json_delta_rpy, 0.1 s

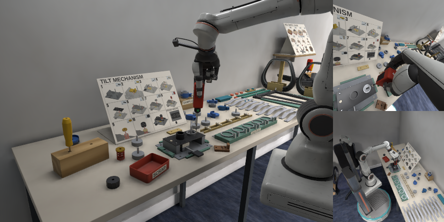R 508 -61 238, 1 2 -100, 32 -95 -1, 35, tips 16 40 176, 34 95 177, 9 98 179, -14 61 80, -31 60 72. Base. Camera 134 880 476, 47 -83 -31, -87 -49 1

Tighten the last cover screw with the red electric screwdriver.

{"arm": {"position": {"x": -0.2, "y": -0.1, "z": -2.8}, "grip": 0.15}}
